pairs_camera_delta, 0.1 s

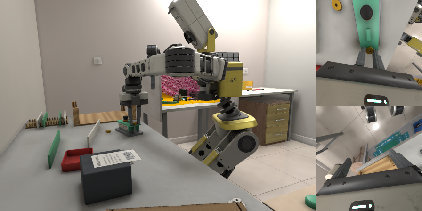R -30 -111 1295, 2 99 17, 0 17 -99, 110. L -98 67 915, 3 99 17, 95 -8 30, 21. Base. Camera 1022, -2 -99 -17

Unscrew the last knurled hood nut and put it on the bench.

R: position x=+0 y=+0 z=+0 | L: position x=+2 y=+0 z=+2 rotation rx=-0.6 ry=-27.6 rz=-4.7 grip=-21 | base forward=+0 left=+0 turn_left=+0.0
